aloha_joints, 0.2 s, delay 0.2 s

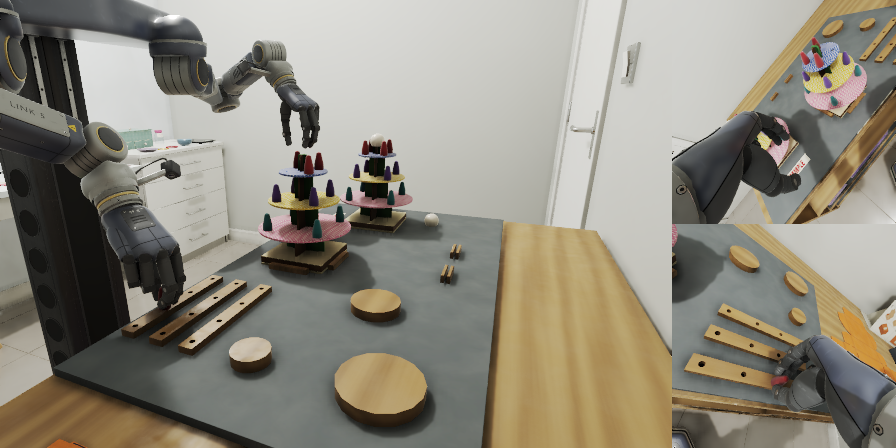R joints 50 85 -129 129 22 -78 116, 367 -189 42, 0 0 -100, 96 -27 0, 11, tips 15 32 124, 23 58 125, 6 58 126, -9 41 64, -21 39 58. L joints 107 81 -72 130 93 -73 3, 334 309 220, 0 0 -100, -94 33 0, 52, tips 15 -13 125, 23 -80 126, 6 -81 126, -10 -40 66, -21 -39 60. Torso joints 562. Base. Camera 822 -595 326, -38 88 -30, 92 39 0
[1.862, 1.417, -1.257, 2.268, 1.617, -1.266, 0.056, 0.54, 0.015, -0.013, 0.125, 0.023, -0.080, 0.126, 0.006, -0.081, 0.126, -0.010, -0.040, 0.066, -0.021, -0.039, 0.060, 0.878, 1.480, -2.245, 2.259, 0.389, -1.359, 2.025, 0.11, 0.015, 0.032, 0.124, 0.023, 0.058, 0.125, 0.006, 0.058, 0.126, -0.009, 0.041, 0.064, -0.021, 0.039, 0.058, 0.562, 0.000, 0.000, 0.000]

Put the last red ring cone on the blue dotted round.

[1.862, 1.417, -1.257, 2.268, 1.617, -1.266, 0.056, 0.54, 0.015, -0.014, 0.125, 0.023, -0.081, 0.126, 0.006, -0.081, 0.126, -0.010, -0.040, 0.067, -0.021, -0.039, 0.060, 0.875, 1.500, -2.202, 2.281, 0.434, -1.380, 2.013, 0.07, 0.015, 0.035, 0.123, 0.023, 0.057, 0.125, 0.006, 0.057, 0.125, -0.010, 0.041, 0.063, -0.021, 0.039, 0.057, 0.562, 0.000, 0.000, 0.000]
